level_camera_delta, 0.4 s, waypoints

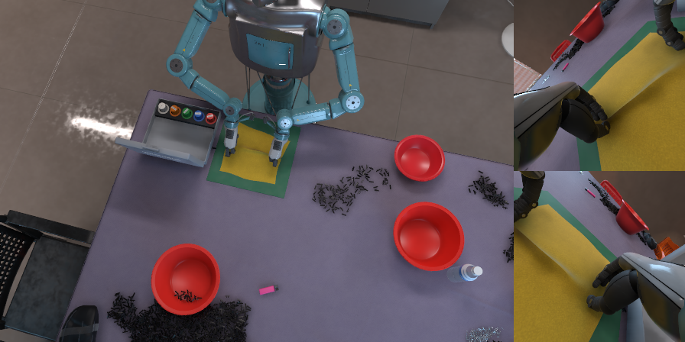R -193 1780 692, 0 100 -1, -27 -1 -96, 24, tips 16 29 123, 21 59 123, 4 76 124. L -6 1782 641, -1 100 -1, 26 1 96, 6, tips 16 -34 121, 20 -48 120, 4 -61 122. Base. Camera 1800, -5 95 31, 100 5 0

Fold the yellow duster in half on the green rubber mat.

R500501501500500500512t499489501i500506502m500488501 L500500501500501499525t499518504i501486506m500501503 B500500500
